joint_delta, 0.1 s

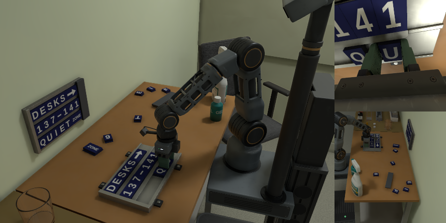R joints -35 4 126 0 49 -139, 336 197 25, 0 1 -100, -10 -99 -1, 38. Torso joints 467. Base. Camera 111 970 690, 24 -84 -49, -96 -27 0

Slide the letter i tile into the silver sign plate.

R501490496500514499500 B500500500
